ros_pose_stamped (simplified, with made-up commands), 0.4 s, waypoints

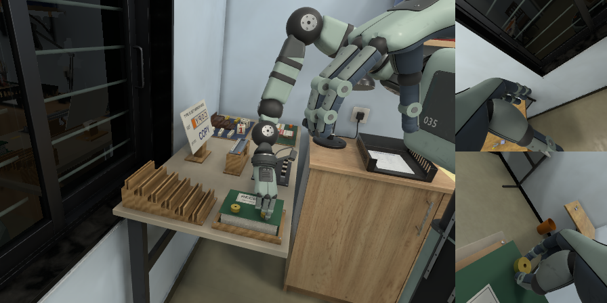R 438 -109 887, 0 0 -100, 15 99 0, 9, tips 11 24 104, 14 54 105, 5 36 56, -9 34 50. L 493 242 1244, 0 0 -100, -100 0 0, 81, tips 13 10 103, 18 -89 104, 3 -89 105, -11 -90 102. Base. Camera 661 472 1315, -17 -90 -40, -98 15 8
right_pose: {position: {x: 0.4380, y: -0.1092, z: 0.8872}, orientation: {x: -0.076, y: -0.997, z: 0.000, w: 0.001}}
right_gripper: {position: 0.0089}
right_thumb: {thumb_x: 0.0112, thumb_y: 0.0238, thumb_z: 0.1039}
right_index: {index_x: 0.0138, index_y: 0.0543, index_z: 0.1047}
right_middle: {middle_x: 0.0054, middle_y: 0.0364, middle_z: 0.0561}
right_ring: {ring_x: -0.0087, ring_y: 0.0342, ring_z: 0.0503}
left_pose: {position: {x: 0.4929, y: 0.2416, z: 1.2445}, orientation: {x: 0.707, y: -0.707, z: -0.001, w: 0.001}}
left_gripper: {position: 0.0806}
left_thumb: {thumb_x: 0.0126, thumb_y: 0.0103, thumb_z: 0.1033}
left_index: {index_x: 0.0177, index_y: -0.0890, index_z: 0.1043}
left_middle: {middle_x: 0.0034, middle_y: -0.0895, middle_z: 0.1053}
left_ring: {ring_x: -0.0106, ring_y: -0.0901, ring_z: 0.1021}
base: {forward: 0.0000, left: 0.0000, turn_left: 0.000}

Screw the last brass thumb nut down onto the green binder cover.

right_pose: {position: {x: 0.4362, y: -0.1095, z: 0.8876}, orientation: {x: -0.470, y: -0.882, z: 0.000, w: -0.002}}
right_gripper: {position: 0.0000}
right_thumb: {thumb_x: 0.0162, thumb_y: 0.0367, thumb_z: 0.1009}
right_index: {index_x: 0.0152, index_y: 0.0426, index_z: 0.1008}
right_middle: {middle_x: 0.0054, middle_y: 0.0375, middle_z: 0.0529}
right_ring: {ring_x: -0.0087, ring_y: 0.0360, ring_z: 0.0471}
left_pose: {position: {x: 0.4922, y: 0.2414, z: 1.2449}, orientation: {x: 0.707, y: -0.707, z: 0.000, w: 0.000}}
base: {forward: -0.0001, left: 0.0000, turn_left: 0.000}
